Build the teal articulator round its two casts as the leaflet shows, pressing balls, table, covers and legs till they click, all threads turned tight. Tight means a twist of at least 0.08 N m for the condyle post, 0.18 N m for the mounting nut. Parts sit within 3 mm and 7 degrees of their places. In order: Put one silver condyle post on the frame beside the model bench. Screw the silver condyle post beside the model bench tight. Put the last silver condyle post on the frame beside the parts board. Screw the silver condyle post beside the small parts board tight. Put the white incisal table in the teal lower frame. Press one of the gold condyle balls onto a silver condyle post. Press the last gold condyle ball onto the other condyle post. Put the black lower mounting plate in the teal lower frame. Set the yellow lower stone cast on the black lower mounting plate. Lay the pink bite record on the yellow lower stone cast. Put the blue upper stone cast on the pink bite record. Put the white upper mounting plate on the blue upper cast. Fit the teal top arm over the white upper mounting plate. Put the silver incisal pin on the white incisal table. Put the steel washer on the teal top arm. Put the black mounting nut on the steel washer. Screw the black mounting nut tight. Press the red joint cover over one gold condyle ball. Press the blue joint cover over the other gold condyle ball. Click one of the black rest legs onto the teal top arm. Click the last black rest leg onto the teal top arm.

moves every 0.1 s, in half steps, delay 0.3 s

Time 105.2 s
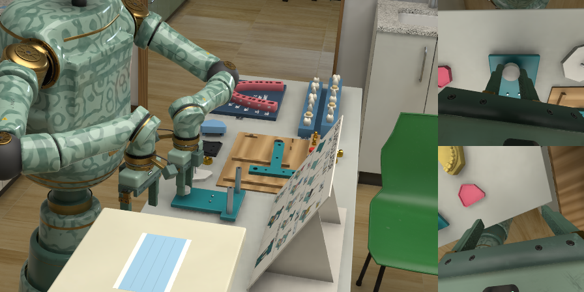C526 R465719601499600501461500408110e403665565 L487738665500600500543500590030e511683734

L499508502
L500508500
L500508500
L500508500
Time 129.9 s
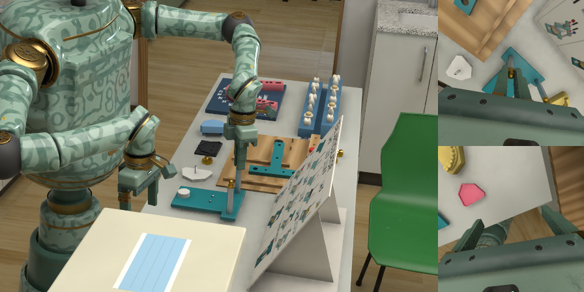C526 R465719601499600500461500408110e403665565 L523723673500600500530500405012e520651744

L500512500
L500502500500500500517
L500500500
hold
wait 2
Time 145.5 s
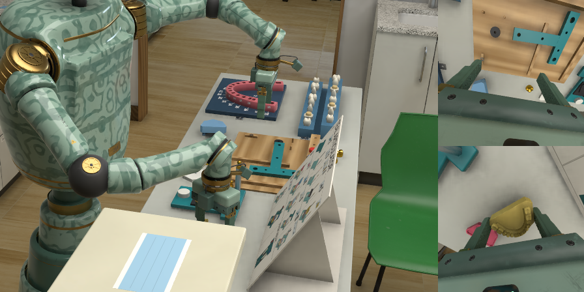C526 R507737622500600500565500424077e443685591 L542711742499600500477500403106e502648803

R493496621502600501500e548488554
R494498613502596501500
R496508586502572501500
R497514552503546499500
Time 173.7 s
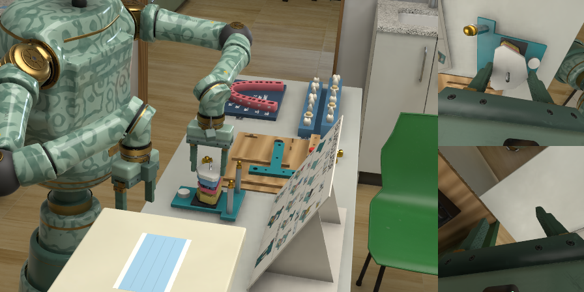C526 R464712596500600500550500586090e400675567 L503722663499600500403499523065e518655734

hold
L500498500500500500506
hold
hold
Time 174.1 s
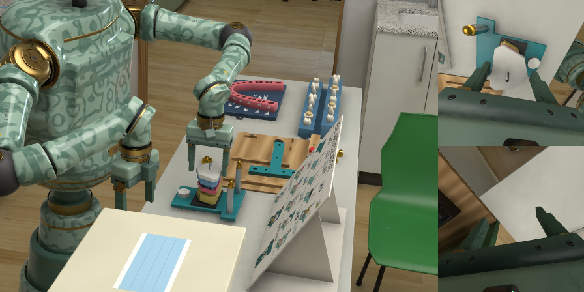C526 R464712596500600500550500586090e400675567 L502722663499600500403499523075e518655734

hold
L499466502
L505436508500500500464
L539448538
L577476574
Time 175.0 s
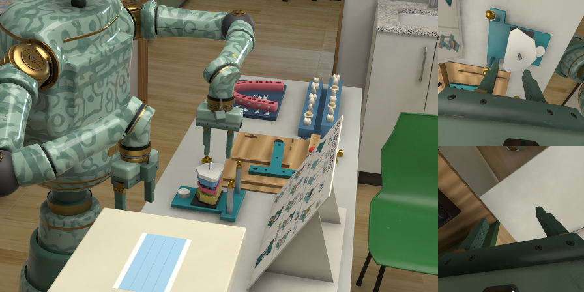C526 R464712596500600500550500586090e400675567 L514712674499600499403499523045e521649749

L594526591
L593538588
L583560580
L569576566503502499500
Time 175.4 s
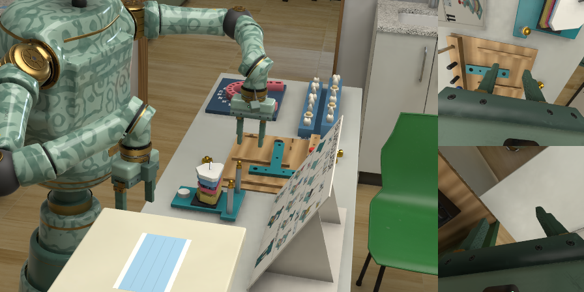C526 R464712596500600500551500586090e400675567 L532714692499600499403500525045e520652764

L544574542
L521562518
L507536505
hold
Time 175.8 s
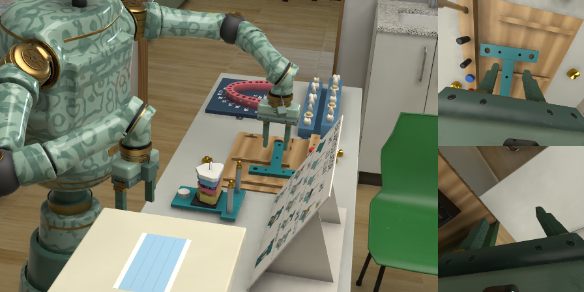C526 R464712596500600500550500586090e400675567 L551727709499600500403499525045e517660773

hold
hold
hold
hold
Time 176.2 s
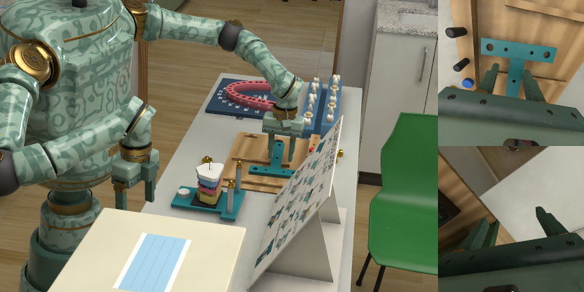C526 R464712596500600500550500586090e400675567 L554735712500600500403500526045e517664772

L489510502514490497500
L480524503528482493500
L485530501523486496500
L494528500
L499518504
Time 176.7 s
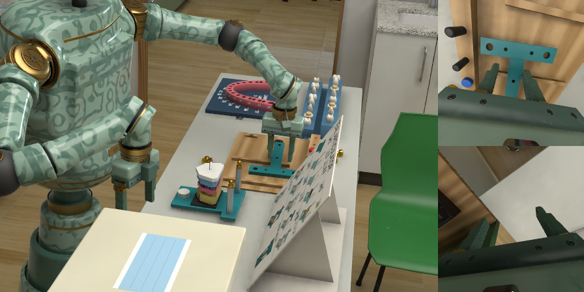C526 R464712596500600500550500586090e400675567 L553736712501600504403500523045e517664771

L500506504500500500460
L500500500500500500460
L499498497500500500463
hold
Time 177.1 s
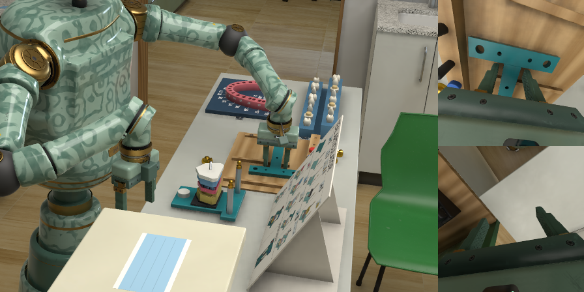C526 R464712596500600500550500586090e400675567 L551742712502599515401499517045e518666766

hold
hold
L500492500
L498482499500496500500
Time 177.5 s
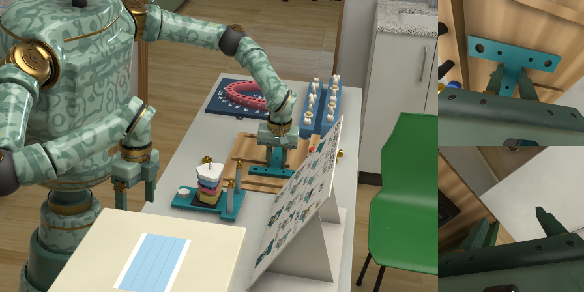C526 R464712596500600500550500586090e400675567 L551742712502599515401499517029e518666766

L495452496498480499500
L487424489496460499500
L473406469494444500500
L459404449494436500500
L445416430494434500500
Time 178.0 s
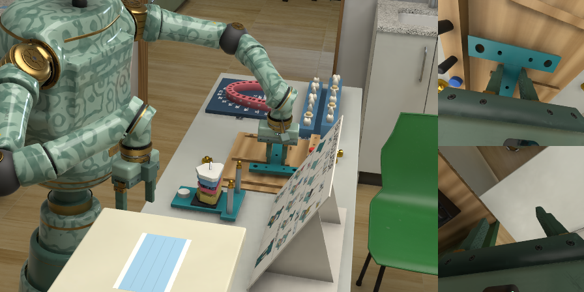C526 R464712596500600500550500586090e400675567 L550738712501599514401500511029e518664767

L436434420494434500500
L430452412494432498500
L426464406494432498500
L425474404494434498500
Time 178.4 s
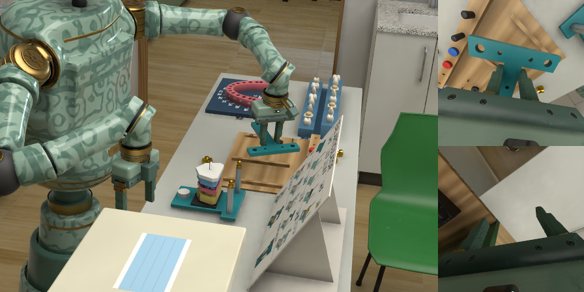C526 R464712596500600500550500586090e400675567 L542719702497600509406500466029e520652765

L426482402495434496500
L426490406495436496500
L430494412495438496500
L450504434497454497500
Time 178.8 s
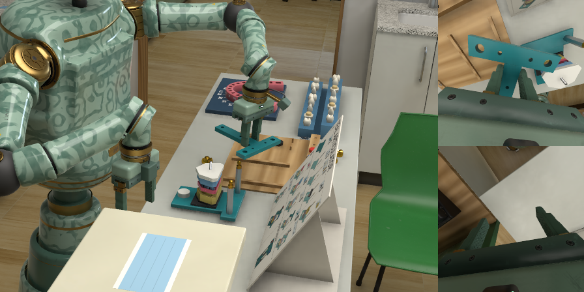C526 R464712596500600500550500586090e400675567 L527711682496600503435500424029e520643751

L470512461499472497500
L485510484498486499500
hold
hold
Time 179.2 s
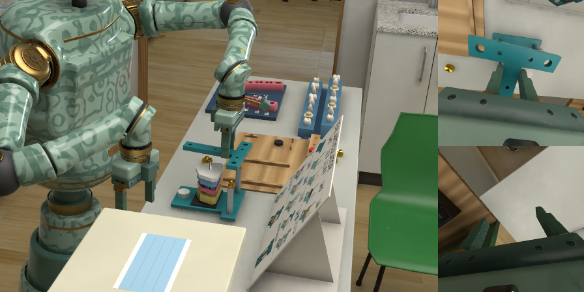C526 R464712596500600500550500586090e400675567 L513711663499600500475500403029e517638733

hold
L500498500
L502502501
L501506503
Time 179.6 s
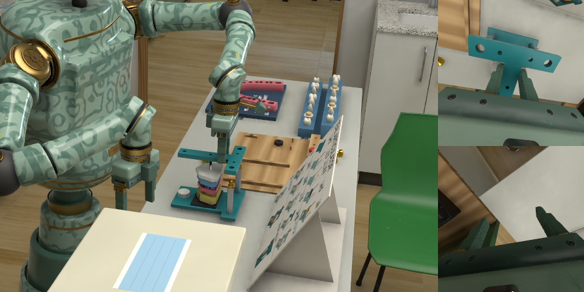C526 R464712596500600500550500586090e400675567 L512712662500600499479499402029e517638732

L499508502
L500508500
L500508500
L497508501
L497508501
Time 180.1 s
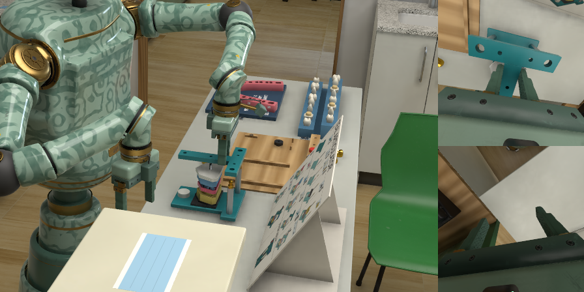C526 R464712596500600500550500586090e400675567 L512714662500600499479499402029e517639732

L500510500
L500510500
L497508501
L497508501
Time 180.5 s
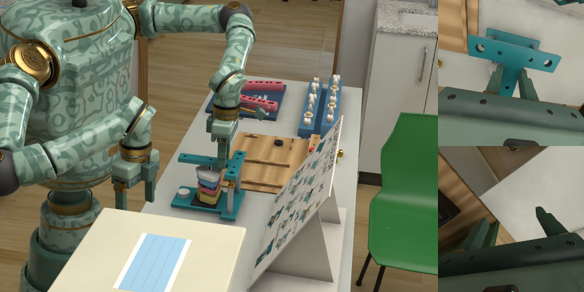C526 R464712596500600500550500586090e400675567 L512716662500600499479499402029e518640732

L500508500
L500508500
L499508502
L499504502
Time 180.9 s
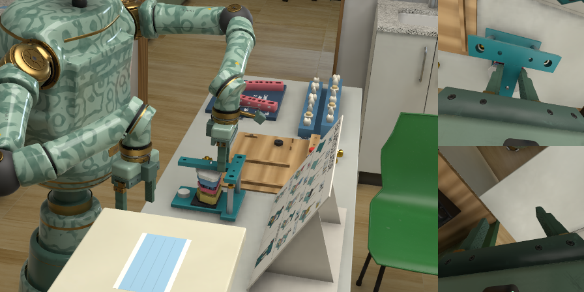C526 R464712596500600500550500586090e400675567 L512718662500600499479499402029e518642732

L500498500
hold
hold
hold
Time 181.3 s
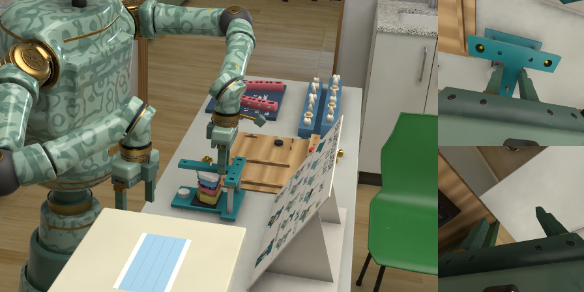C526 R464712596500600500550500586090e400675567 L512720662499600499479499402029e518643732

hold
hold
L499498502501500498510
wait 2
L498500499
L498500499500500500506
hold
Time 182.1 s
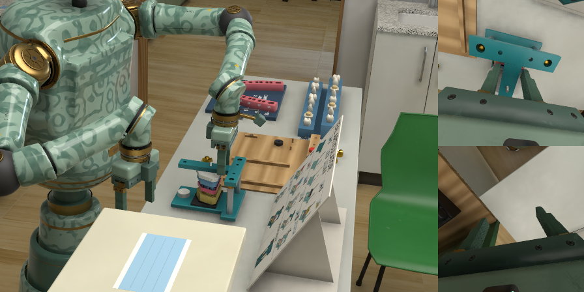C526 R464712596500600500550500586090e400675567 L512719662500600500479500402039e518643731

hold
hold
L499486502
L503472503500504500485
L526454510500518500500
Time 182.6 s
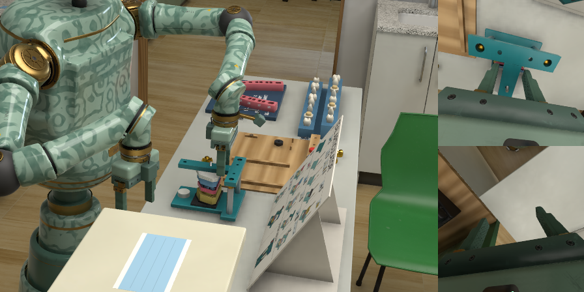C526 R464712596500600500550500586090e400675567 L512720662500600500479500402045e518643731

L554444520500536500500
L582454531500546500500
L601474538500550500500
L611488541500552500500
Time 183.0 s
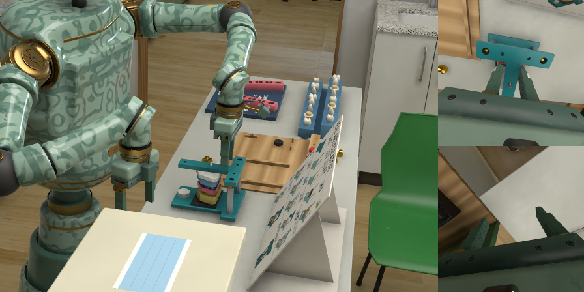C526 R464712596500600500550500586090e400675567 L516712663500600500469500405030e518640733

L611496541500552500500
L611500541501554498500
L609502541501552498500
L609510539501552498500
